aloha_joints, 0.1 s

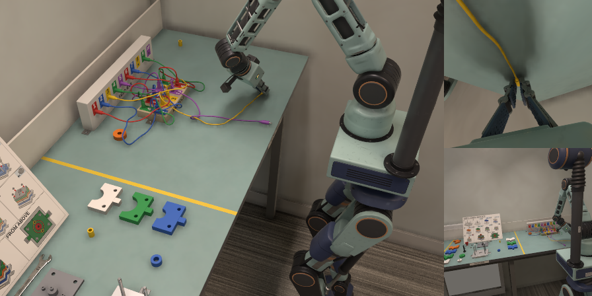R joints 4 33 4 119 -48 55 -33, 389 -171 954, -22 -58 -79, 93 -36 0, 10. Torso joints 405. Base. Camera 27 1138 1928, 27 -69 -68, -93 -36 0
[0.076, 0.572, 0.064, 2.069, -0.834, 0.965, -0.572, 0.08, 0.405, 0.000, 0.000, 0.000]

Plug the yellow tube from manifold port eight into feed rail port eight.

[0.080, 0.540, 0.072, 2.063, -0.815, 0.994, -0.604, 0.00, 0.405, 0.000, 0.000, 0.000]
